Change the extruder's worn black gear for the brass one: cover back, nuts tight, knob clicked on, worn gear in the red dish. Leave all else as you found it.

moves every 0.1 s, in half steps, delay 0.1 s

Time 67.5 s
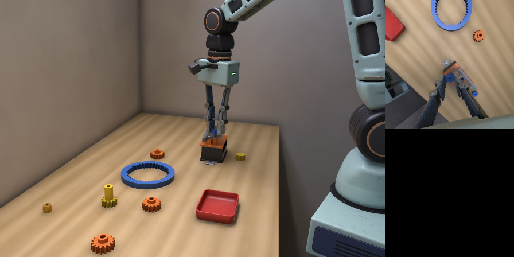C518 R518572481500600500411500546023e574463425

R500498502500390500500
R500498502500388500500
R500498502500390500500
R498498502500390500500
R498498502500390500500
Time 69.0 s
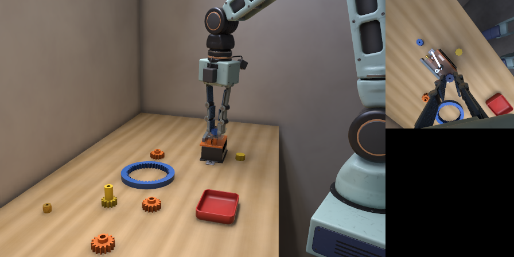C518 R518572482500600500583500444023e577463428

R498494500500390500500
R498494500500396500500
R498492500500410500500
R500492500500446500500
R502500500500482500500
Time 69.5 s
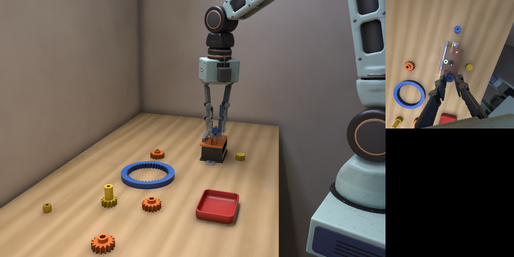C518 R518570482500600500594500534023e579463429

hold
hold
R500500498
hold
hold
R500502498
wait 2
R500488500
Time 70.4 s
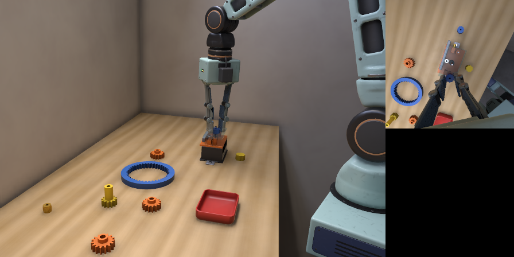C518 R518571481500600500594500535023e579463429

R496474497
R482470481500504500500
R463480463500510500500
R447504446500516498500
R439528441500518500500
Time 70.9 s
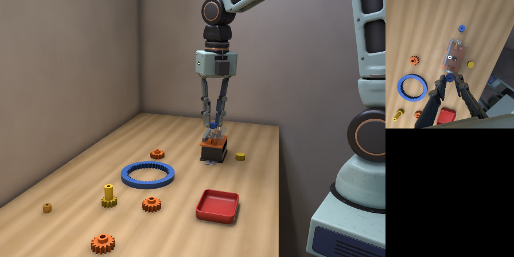C518 R514566477500600500595500532023e579462427

R450558453500518502500
R470580470500518502500
R486586486500520502500e456514512
R497578495500520502500e460514511
R500556500500514502500
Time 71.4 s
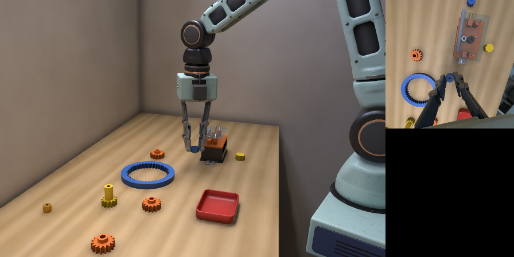C518 R503582467500600500599500514023e569465430

R500534502500510500500
R502520500500506500500
R500512500
hold
hold
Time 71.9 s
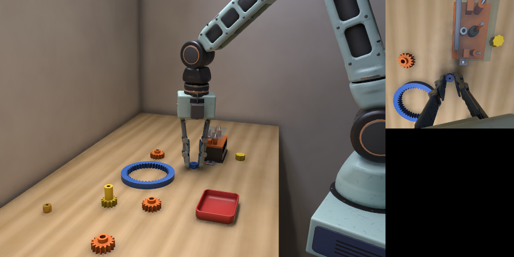C518 R503591467500600500600500506023e564467432

R500502500500500500514
R500500500
R500496500
R500486500
R500458502
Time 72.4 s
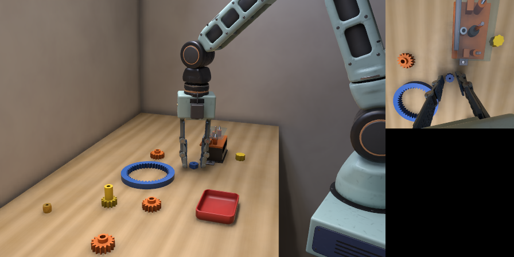C518 R503591467500600500600500506038e564467432

R502430502
R507410511
R515406524500502500531
R533430551500510498500
R548458573500520498500
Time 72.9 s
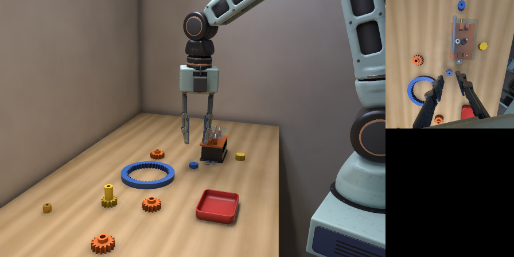C518 R506570471499600500600501505041e575463428

R553482584498528500500
R550496578500534500500
R538502558500530500500
R523502536500520498500
R512500518500510498500
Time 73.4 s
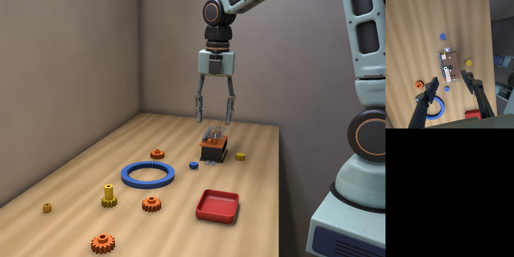C518 R518566489499600500598501479069e576464432

hold
hold
R498500500502500500500
hold
R500500500
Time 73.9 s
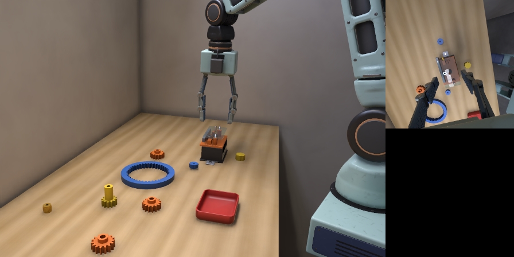C518 R519566491500600500597500476069e576464432

hold
hold
hold
R500500502
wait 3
R500520500
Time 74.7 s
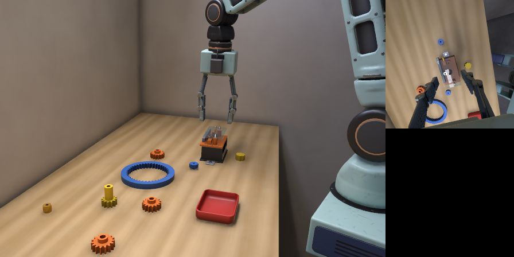C518 R519566491500600500597500476069e576464432

R500538500
R500538500
R500524500
R500514500
R500510500500500500460
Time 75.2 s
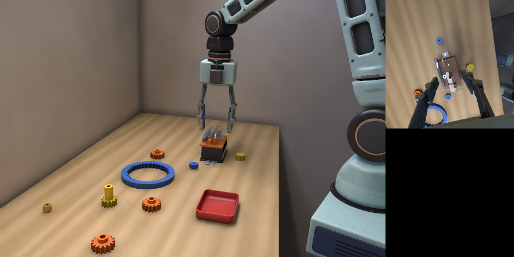C518 R519574491500600500597500476069e573465434

R500506500500500500460
R500504500500500500460
R500502500500500500460
R500500500500500500490
R500500500500500500490
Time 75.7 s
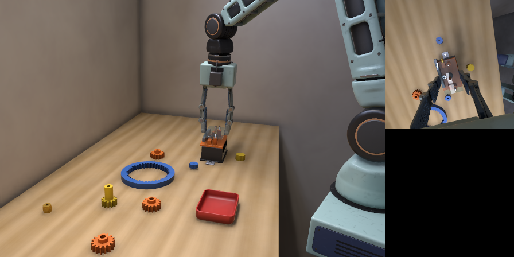C518 R519575491500600500597500476055e573465434

R500500500500500500490
hold
hold
R500490500
R500476500
R500462500
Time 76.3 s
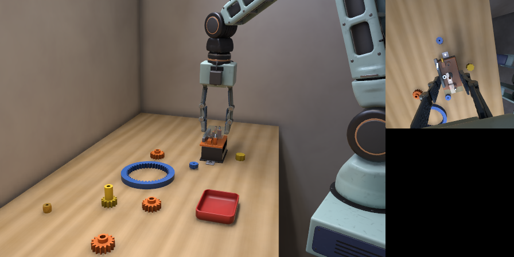C518 R519573491500600500597500476055e573465434

R504458503
R520464517
R542476534
R562488549
R571502556
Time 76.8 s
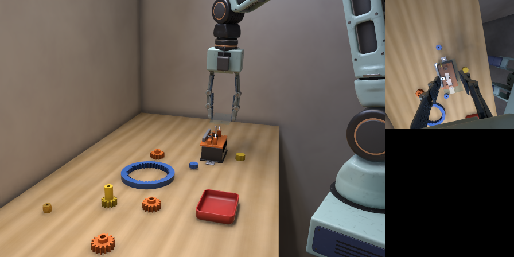C518 R525565496500600500597500476055e577464432

R571522556
R564544551
R542570534
R522588517
R505586505
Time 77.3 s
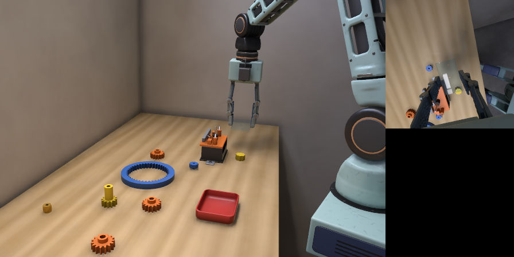C518 R541577509500600500597500476055e577465438

R502574500500500500500
R500554498e477514517
R498532500
R498516500
R500510500
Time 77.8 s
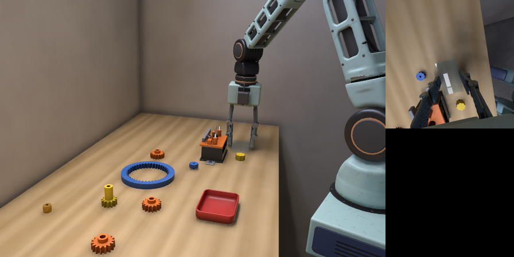C518 R541592509500600500597500476055e571469445

hold
hold
hold
R500502500500500500515
R500500500
R500496500
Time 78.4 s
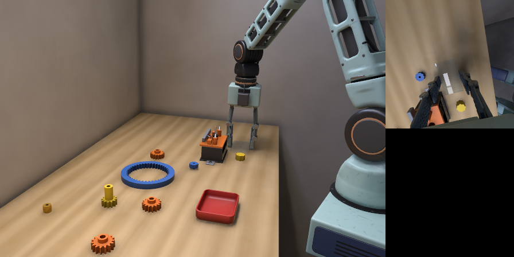C518 R541593509500600500597500476058e571469445

R500488500
R500466500
R500444500500504500460
R498424498500526500460
R491418493500554500460
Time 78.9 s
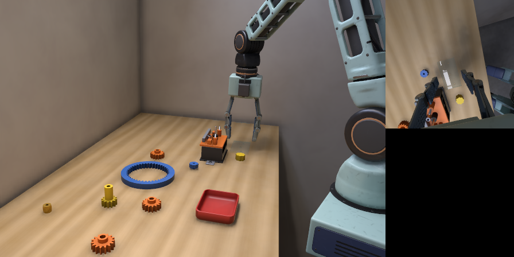C518 R541584509500600500596500473066e574467442

R474422480500578500467
R456438466500592500500
R442462454500600500500
R433482446498602500500
R436496449498600500500
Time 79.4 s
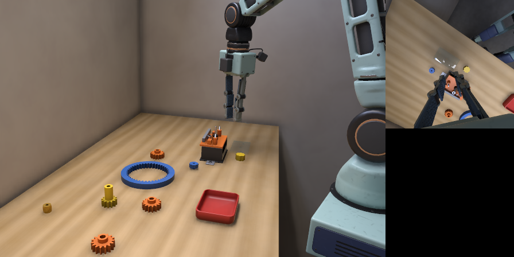C518 R530567500500600501548501412027e577464433

R443500456500598500500
R460500468500580500500
R474500480500558502500
R487502490500530502500
R496500497500510502500
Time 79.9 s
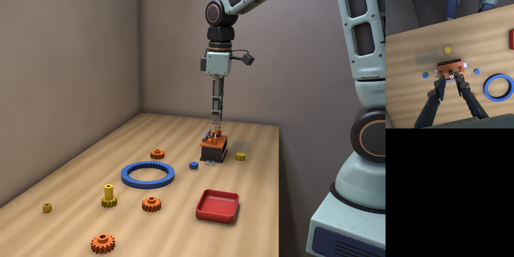C518 R519567491500600500478501402027e573464430

hold
hold
R500528500
R500556500
R500556500
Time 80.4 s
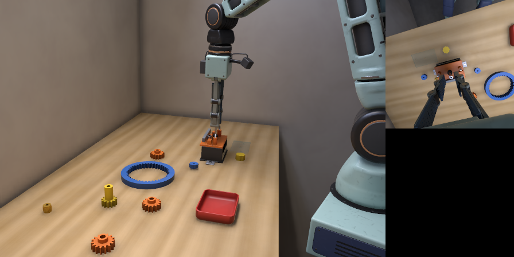C518 R519573491500600500476500403027e571465431

R500538500500500500500
R500524498
R500514500500500500473
R500506500
hold
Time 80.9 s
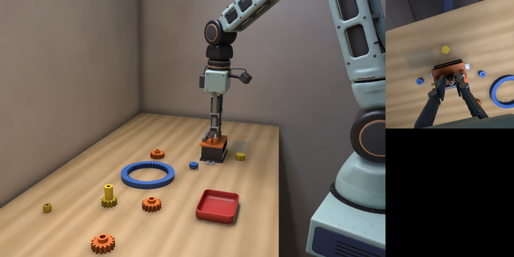C518 R519579491500600500476500403021e569466432

R500502500
hold
hold
R500482500
R500460500
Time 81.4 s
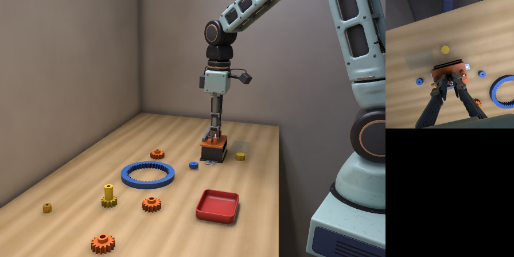C518 R519579491500600500476500403016e569466432

R500438500
R501430496
R500444472
R498472443
R495490419
